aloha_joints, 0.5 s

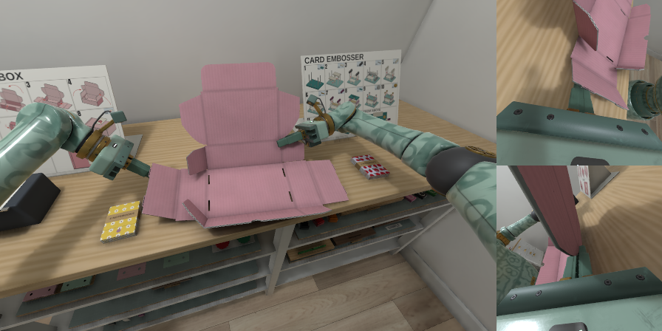R joints 88 47 -74 56 -55 97 -94, 636 -241 91, 0 97 -26, 88 -13 -46, 2. L joints 85 32 -54 73 135 -104 -16, 622 120 68, -10 -67 -74, -99 -3 15, 0. Torso joints 171. Base. Head -16 42. Camera 227 -23 408, 71 -20 -67, -28 -96 0
[1.479, 0.551, -0.947, 1.275, 2.359, -1.822, -0.283, 0.00, 1.538, 0.824, -1.295, 0.977, -0.964, 1.697, -1.649, 0.02, 0.171, 0.000, 0.000, 0.000, -0.279, 0.734]

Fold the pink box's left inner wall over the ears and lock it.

[1.728, 0.436, -1.117, 1.463, 2.332, -1.940, 0.032, 0.00, 1.495, 0.818, -1.283, 0.977, -0.954, 1.674, -1.704, 0.00, 0.171, 0.000, 0.000, 0.000, -0.277, 0.734]
